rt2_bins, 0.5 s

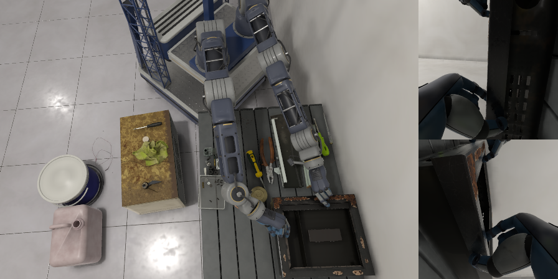R 882 -559 561, 58 -30 -76, 75 57 35, 14, tips 15 24 104, 14 63 105, 6 38 53, -8 37 47. L 932 -354 554, 76 -2 -65, -40 78 -49, 18, tips 12 -20 103, 12 -65 106, 6 -38 53, -9 -37 47. Camera 793 -726 1507, -30 26 -92, 74 67 -5

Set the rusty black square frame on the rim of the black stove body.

0 128 128 131 128 128 128 171 126 123 128 127 133 127 128 127 135 128 126 133 127 128 131 128 128 128 172 128 133 129 128 127 128 128 130 135 128 130 133
